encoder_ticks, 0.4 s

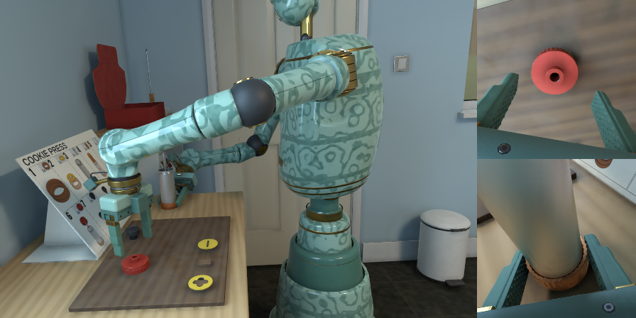R joints 27 10 -27 78 -126 60 -77, 533 -10 17, 35 82 -46, 92 -40 -1, 58. L joints 88 46 -101 64 -112 86 -38, 564 380 78, 0 -1 -100, -53 -85 1, 78. Torso joints 351. Base. Camera 373 1099 431, -7 -97 -25, -99 9 -5
2350,2166,1745,2936,609,2730,1169,58,3052,2566,898,2779,774,3025,1610,78,351,0,0,2048

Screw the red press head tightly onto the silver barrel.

2352,2165,1745,2932,610,2731,1169,48,3046,2562,897,2771,772,3020,1611,78,351,0,0,2048
